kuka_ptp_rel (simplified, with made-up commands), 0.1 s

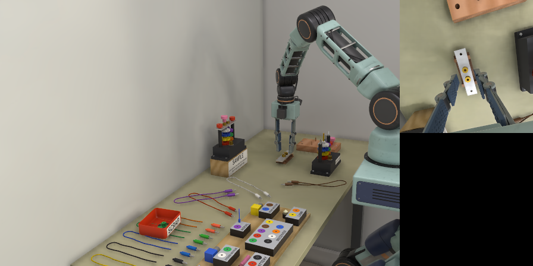R joints 24 50 -21 86 23 47 36, 473 -353 722, 1 0 -100, -100 1 -1, 39. Torso joints 236. Base. Camera -141 1310 1358, 49 -82 -31, -86 -50 -5

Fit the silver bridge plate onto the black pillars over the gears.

PTP_REL {A1 0.09, A2 0.40, A3 0.18, A4 0.13, A5 0.17, A6 -0.55, A7 -0.13}
